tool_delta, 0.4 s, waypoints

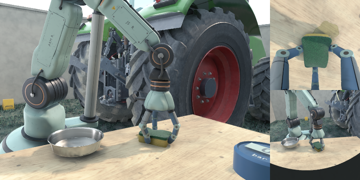R 80 232 611, 0 100 1, 82 0 58, 62, tips 0 -38 147, 34 21 147, -34 20 147. Camera 252, 0 14 99, 100 -4 0

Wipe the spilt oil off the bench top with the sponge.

R519481501501500500485t500503499i496497499m503497500
